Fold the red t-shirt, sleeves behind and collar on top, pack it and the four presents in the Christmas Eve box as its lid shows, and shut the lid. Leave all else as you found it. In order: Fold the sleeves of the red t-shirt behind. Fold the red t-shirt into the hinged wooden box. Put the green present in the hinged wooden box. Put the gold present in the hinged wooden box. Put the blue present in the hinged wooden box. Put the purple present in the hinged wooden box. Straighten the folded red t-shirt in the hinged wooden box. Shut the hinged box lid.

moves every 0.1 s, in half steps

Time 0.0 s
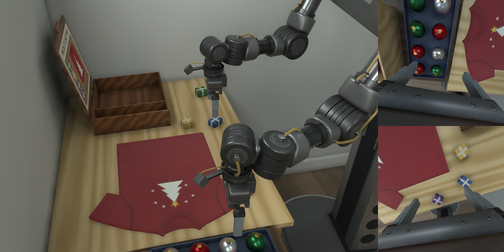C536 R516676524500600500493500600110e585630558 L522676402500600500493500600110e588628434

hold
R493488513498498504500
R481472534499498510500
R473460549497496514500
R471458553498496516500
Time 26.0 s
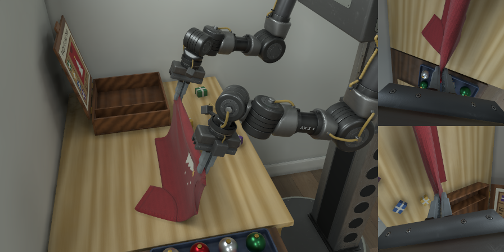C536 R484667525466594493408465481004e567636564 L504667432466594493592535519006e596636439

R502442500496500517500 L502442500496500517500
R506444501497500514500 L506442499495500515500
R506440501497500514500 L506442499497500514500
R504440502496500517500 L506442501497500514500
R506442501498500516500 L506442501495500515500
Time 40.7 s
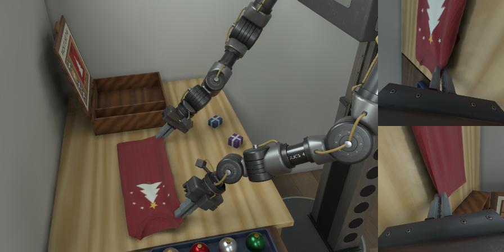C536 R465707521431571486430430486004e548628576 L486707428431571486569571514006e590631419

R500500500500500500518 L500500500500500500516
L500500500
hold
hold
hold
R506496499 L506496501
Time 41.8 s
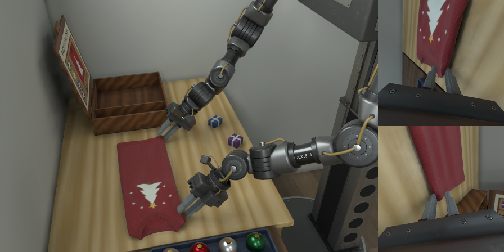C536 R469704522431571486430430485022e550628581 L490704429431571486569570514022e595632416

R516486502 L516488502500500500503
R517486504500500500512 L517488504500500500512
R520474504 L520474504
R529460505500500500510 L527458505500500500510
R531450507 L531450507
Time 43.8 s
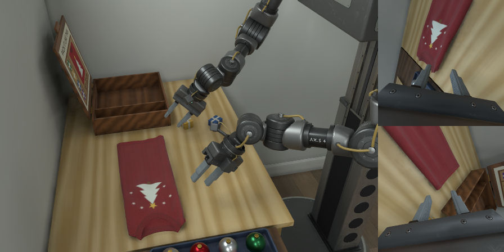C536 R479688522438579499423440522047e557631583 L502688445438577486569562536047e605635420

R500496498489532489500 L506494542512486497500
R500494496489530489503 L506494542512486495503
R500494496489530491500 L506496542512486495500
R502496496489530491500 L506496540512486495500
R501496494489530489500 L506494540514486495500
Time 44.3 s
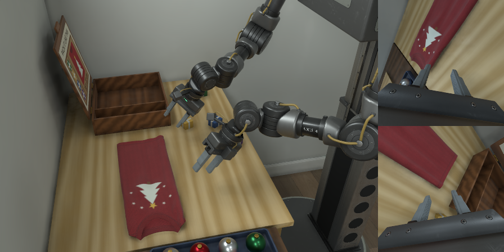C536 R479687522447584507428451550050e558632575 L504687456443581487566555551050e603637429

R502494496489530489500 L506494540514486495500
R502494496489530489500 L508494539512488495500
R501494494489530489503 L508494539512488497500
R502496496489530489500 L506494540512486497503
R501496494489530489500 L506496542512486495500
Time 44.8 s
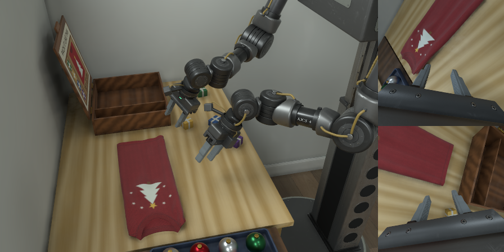C536 R479686520459590510441465573053e557632566 L506686467448585490561545565050e601637437

R501494494489530489500 L506496540512486495500
R501494494491530489500 L508496541512486495500
R501494494489530489500 L508496541512486495500
R501494494489530489500 L506494540514486495500
R501494494489530489503 L506494540514488495500
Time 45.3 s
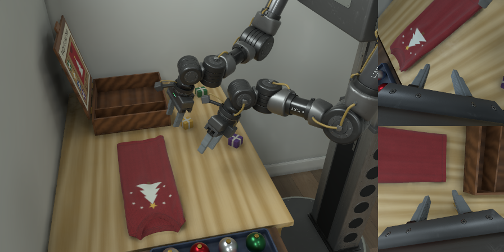C536 R479685519471595511461478590053e555630558 L508684477453588493553535577053e598637446

R501494494489532489500 L508494541512488495503
R503496494489530489500 L508494541512486495500
R503494494489530489500 L506494540512486497504
R501494492489530491500 L506494540512486497500
R499494492491528491500 L506496540512488495500e492496521
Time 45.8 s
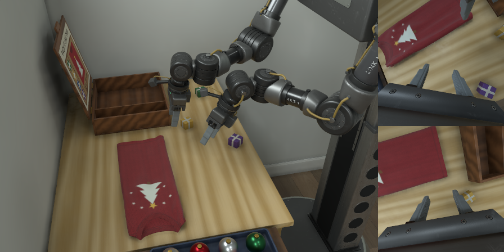C536 R480683517483598507487491599056e553628551 L509683488457590498544523587057e596635455

R501496494493518493500 L505498526508492497500e490498497
L501498508e490500481
R500500500500502500503 L500498502e492500479
R500498498496512496500 L503498514506494497500e496498500
R502494496493522493500 L505496530510490495500e498496518
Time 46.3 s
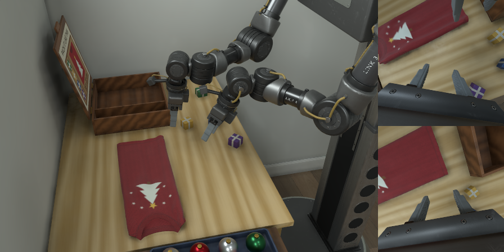C536 R480683516488599504498496600059e552627548 L510682493459591500540518590057e594635453

R502496496493516495500 L505496526e497498510
L501498510502498500500e495500490
R500500498500502498500 L500500502502498500503e494502482
R499496494495512494500 L503498514506494497500e496500500
R501494492491522493500 L505496530510490497500e497498514
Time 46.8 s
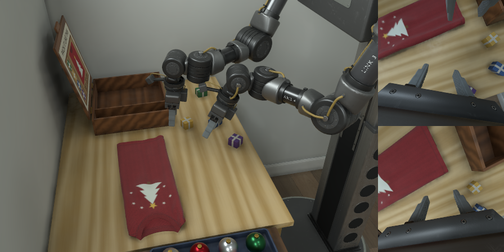C536 R480682515492600501509499600059e550626546 L511682497460592502535514593060e593635453

R502496496493518495500 L503496526e497498506
L501498510e495500490
R500500500500502498500 L502498504502500498500e497500486
R500496496495512494500 L504498516506494497500e498498502
R501494492491522493500 L505496528510490497500e500498516
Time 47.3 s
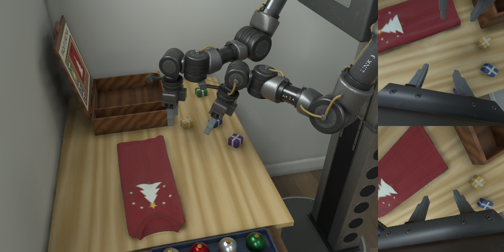C536 R480681514497600498520503598059e549624544 L511681501462592504531509595060e591634453

R502496496493518495500 L504496524508492497500
L503498510
R500500500
L500500500
hold
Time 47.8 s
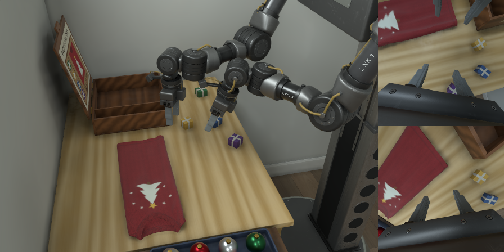C536 R480681514499600495528505596059e549624542 L512681505463593506528505596060e591634455

hold
hold
Le494500484
Le491500475
Le489500475
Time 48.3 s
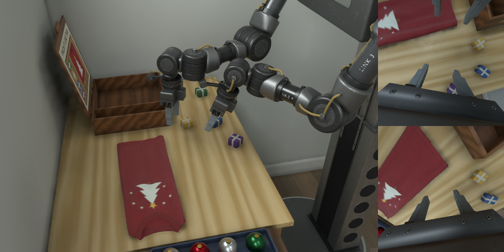C536 R480681514499600495528505596059e549624542 L512681505463593506528505596060e590634452

hold
hold
hold
B500500499
B500500492
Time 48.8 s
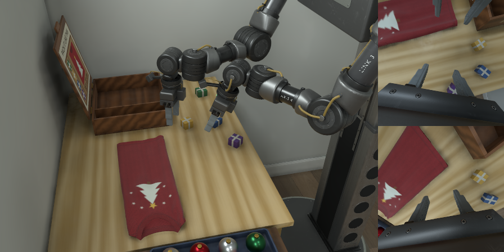C536 R480681514499600495528505596059e549624542 L512681505463593506528505596060e590634451

B500500480
R500498502 B500500465
L500500504 B500500452
R501500506 B500500440
B500500433
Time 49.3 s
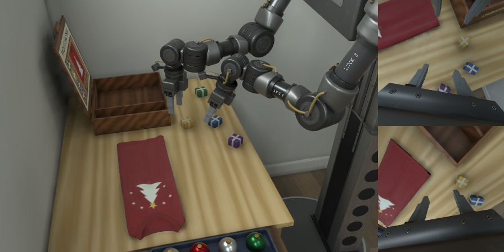C536 R482681534498600495541505591059e554624553 L513681521464593511541505591060e582634456

L500498502 B501500429
B501500428
R500500500 B501500428
B500500432
B501500439
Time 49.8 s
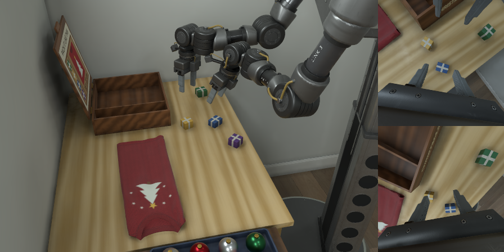C536 R493681568497600496562505578059e569624570 L518681547468593519562505578060e569634469

B501500451
R500498496 L500500496 B501500462
R497500494 B500500475
B501500490
R498500496 L500500498 B508500499
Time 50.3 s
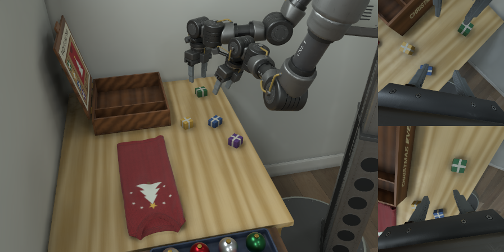C536 R503681587496600496573505568059e576624576 L525681563471593524573505568060e564634476

B520500501
B534500497
B545500493
B554499492
R496504504 B559499492
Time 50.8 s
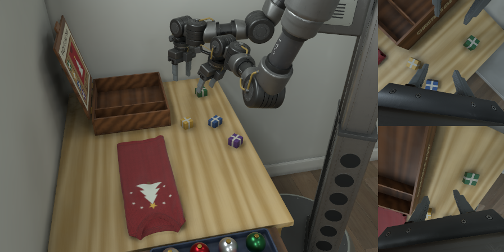C536 R484681591496600496572505569059e557624582 L506681568471593524572505569060e546634482

L500500500 B561499495
B560499496
B554499496
B546499497
B535499498
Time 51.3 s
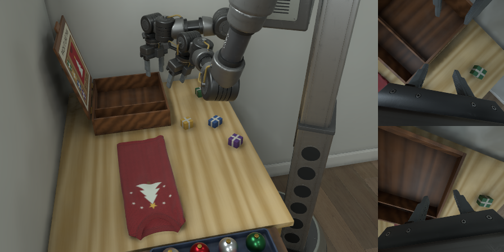C536 R455681603497600496573505568059e529624592 L478681579471593524573505568060e517634492

B522499499
hold
B501499507
B499499516
B500499526
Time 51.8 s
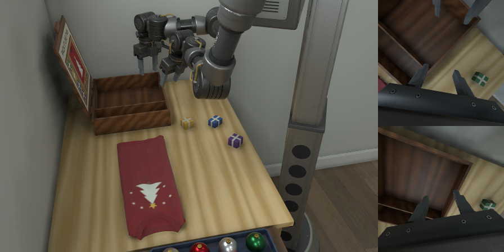C536 R450681603496600496572505569059e523624593 L473681579471593524572505569060e512634493

R496502498 B500499534
L494502499 B500499542
B500499550
R502496498 B500499556
B500499563
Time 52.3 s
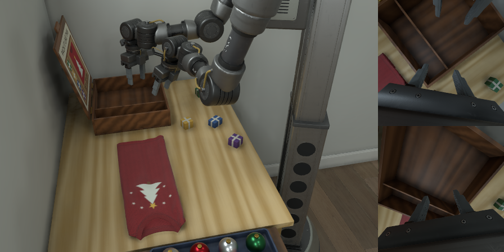C536 R439681582497600496560505580059e513624584 L465681562467593519560505580060e519634484

R500500498 B500499569
L498500498 B500499574
B500499576
B500499579
R502498498 B500499580
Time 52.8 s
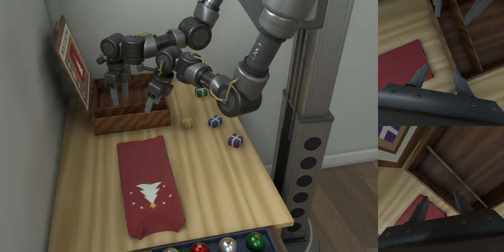C536 R429681543498600495536505593059e500624566 L460681531463593509536505593060e533634471

B500499582
B500499582
B500499579
B501499576
B501499572
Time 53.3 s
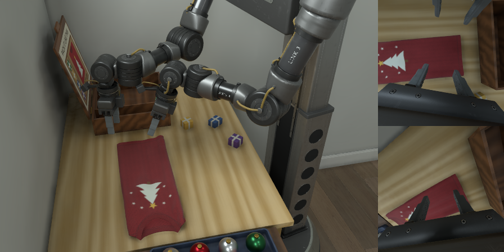C536 R431681499500600495506505600059e492624542 L464681497462593497506505600060e552634462

B500499568
R500500502 B500499563
B501499556
B501499547
R498500502 L498500502 B500499541
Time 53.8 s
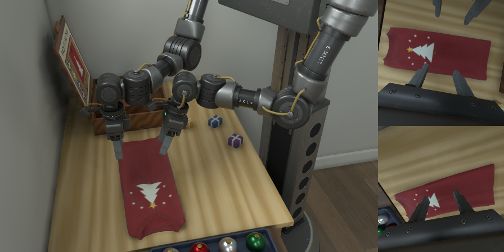C536 R441681468501600495483505598059e490624524 L474681474464593489483505598060e567634459

B500499533
B501499523
R500500502 B501499514
R498502502 L498500502
hold
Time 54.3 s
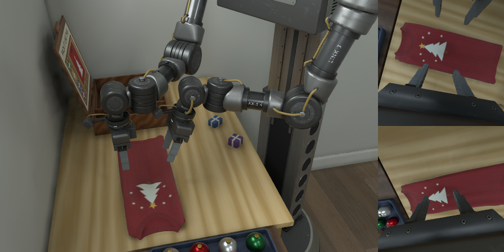C536 R446681458501600495476505597059e491624518 L478681467465593486476505597060e572634459

L500500502
hold
R500498500
hold
hold
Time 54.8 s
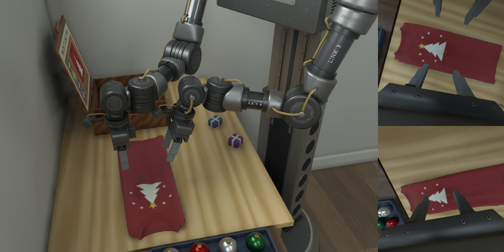C536 R446681459501600495476505597059e491624518 L478681467465593486476505597060e572634459

B500500500
hold
Le501498486
hold
Le500498480
R498512504 L498510504
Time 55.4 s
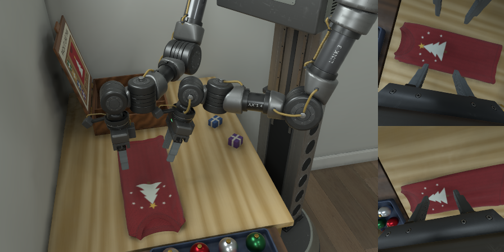C536 R446681459501600495476505597059e491624518 L478681467465593486476505597060e572634456

R495530511502502500500 L495528507502502500500e498500496
R493544515504502500500 L493542513504504502500
R492548517504504502500 L493548513504504502500
R491548515 L493548515504502502500
R491550515502502502500e504502502 L493546513504502502500
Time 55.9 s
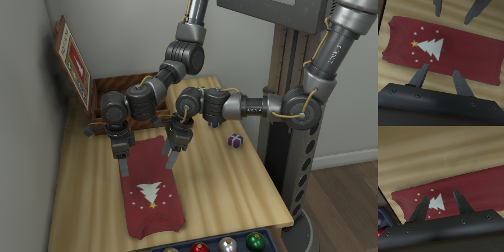C536 R444692462501600497478503597059e493624517 L476691470464593489478503597060e571634458

R491550515504502502500e498500502 L493546513504504500500
R492548517504504502500e496496498 L493546513504504500500
R493542513 L493542511
R497536506 L498536504e489496495
R500530502 L500530500e488496483
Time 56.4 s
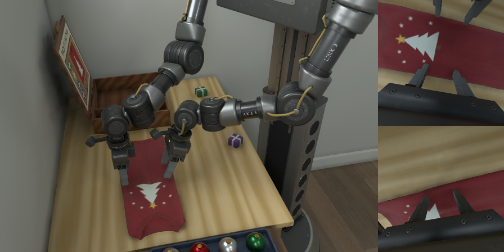C536 R442704466500600500480500598059e492623516 L474703472464593492480500598060e568633461

R500528500e492496499 L500528498e488494481
R500522498e490496501 L500524500e491494489
R500516500 L500516500
R500510500 L500510500
R500508500 L500508500
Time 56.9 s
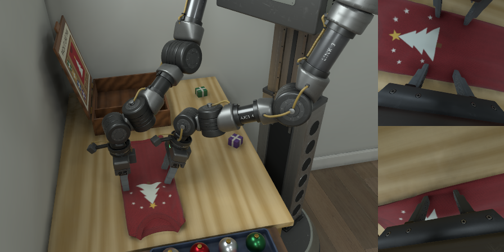C536 R442709465500600500480500598059e490622515 L474708472464593492480500598060e566632459

R502508500 L502508500e495496490
R500510500 L502508500e493496487
R500508500 L500508500e495496490
Le498498498
hold
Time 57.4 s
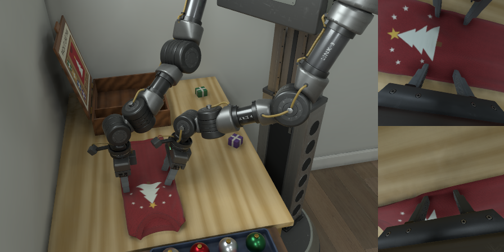C536 R442711465500600500480500598059e489621515 L475710472464593492480500598060e564631457

hold
R500504500500500500497 L500502500500500500495
hold
R500504502500500500497
L500504500
R500504502502500500495 L500504500500500500496
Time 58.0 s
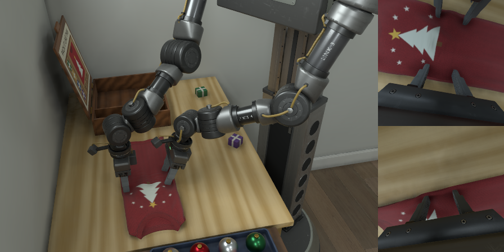C536 R442711465500600500480500598057e489621515 L474710472463593492480500598052e564631457

hold
R500504500500500500495
hold
hold
R500504502500500500495 L500504500500500500495
hold
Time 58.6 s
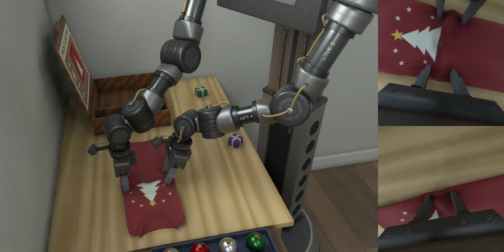C536 R442711465500600500480500598047e489621514 L474710472463593492479500598047e564631457

hold
R500504502500500500496 L502504498500500498496
hold
hold
R500504500502500500495 L500504500500502500495
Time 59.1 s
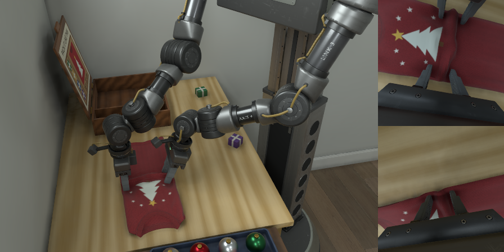C536 R442711465500600499480501598043e489621515 L474710472463593492479500598043e564631457

hold
hold
R500504502
R500504502500500500496 L502504500500500500496
hold
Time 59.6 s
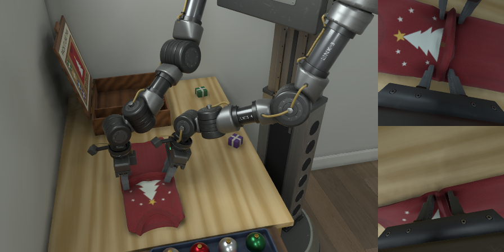C536 R442711465500600500480500598035e489621514 L474710472463593492480500598035e565631457

hold
hold
R500504502500500500495 L500504498500500498495
hold
hold
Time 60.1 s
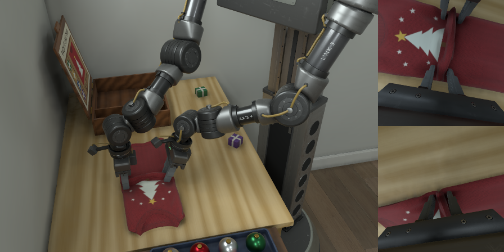C536 R442711465500600500479500598030e489621515 L474710472463593492480500598030e564631457

L502504500
R500504502500500500495 L502504500500500500495
hold
hold
hold
R500504500502500498495 L500504500500500500496
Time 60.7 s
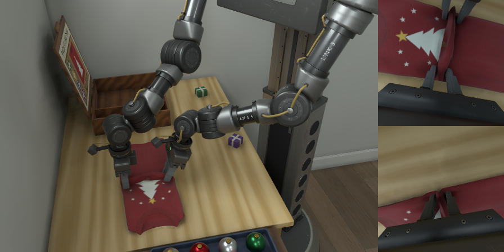C536 R442711465500600500479500598026e489621515 L474710472463593492480500598026e565631457

hold
R500506502500500500500
hold
R500504502500500500496 L500504500500500498495
hold
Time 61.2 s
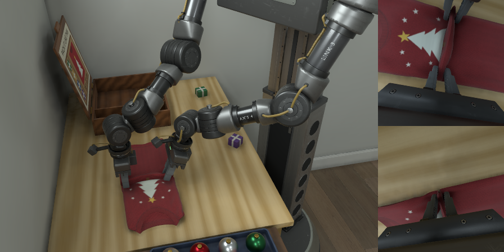C536 R442711465500600500479500598018e489621514 L474710472463593492480500598018e564631457

hold
hold
R500506502500500500495 L502504500502500500495
hold
hold
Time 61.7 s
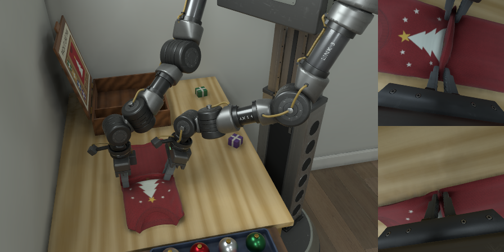C536 R442711465500600500479500598014e489621514 L474710472463593493480500598013e564631457

hold
R500504502500500500496 L500506498500500500496
hold
R500506500
hold
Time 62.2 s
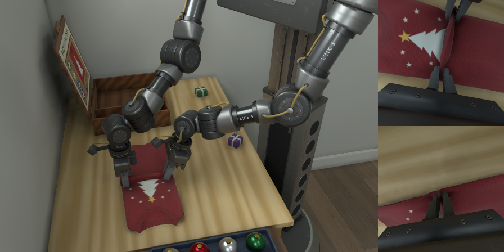C536 R442711465500600499479501598011e489621515 L474710472463593493480500598010e565631457

R500506500502500500496 L502504500500500498497
hold
R500506502 L500506498
hold
hold
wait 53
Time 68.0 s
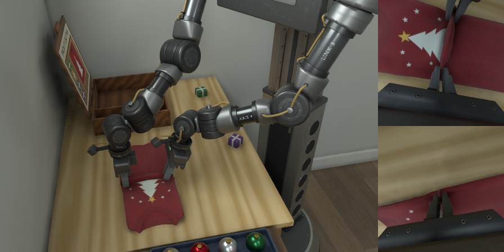C536 R442711465500600500479500598008e489621514 L474710472463593493480500598008e564631457

R500498502 L502498498
R500490502 L502490498
R500484502 L500482500
R500478500 L500476500498500500500
R502472500498500500500 L500472500
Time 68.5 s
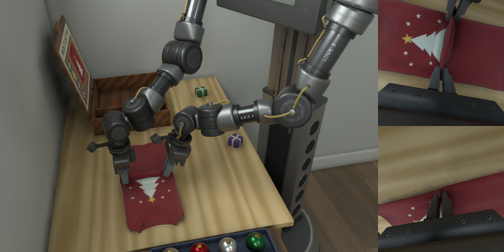C536 R442708465500600500479500598008e491622516 L474707472464593492480500598008e566632456

R500466500 L500468500498500500500
R500464500496500498500 L500466500498500500500
R500464500 L500464500496500498500
R500464500 L500462500
R500464500498500500500 L498462500
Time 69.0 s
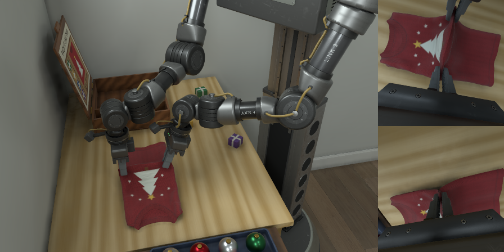C536 R442697465501600498480503598008e493625519 L474696472464593490480503598008e567632455

R500462500496500498500 L500462500498500500500
R500462500496500498500 L500464500496500500500
R500462500 L500464500496500498500
R500464500498500500500 L500462500496500498500
R500464500496500498500 L498462500
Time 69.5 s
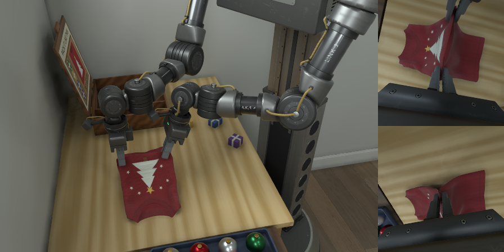C536 R442687465501600494480506598008e492627523 L474686472465593487480506598008e567632454

R500466502 L500466500498500500500
R500478502 L500478500
hold
hold
hold
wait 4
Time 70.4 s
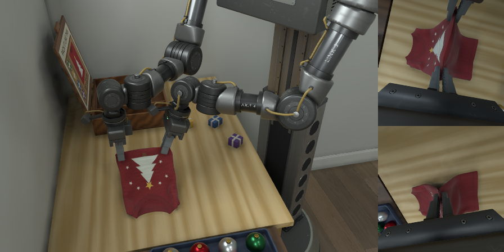C536 R442683466502600493480507598008e491627525 L474682472464592486480507598008e567632453

hold
Re503504508
hold
Re503506512
R500494498498500500500 L500496502498500498500
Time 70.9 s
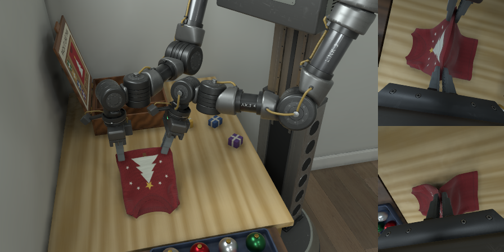C536 R442683466502600493480507598008e491628526 L474682472465593486480507598008e567632453

R500482500496500500500 L500482500496500498500
R500470500494500499500 L500470500494500499500
R500466502492500499500 L502464500492500499500
R500466500492500499500 L500464500492500499500
R502466500492500497500 L500466500492500499500
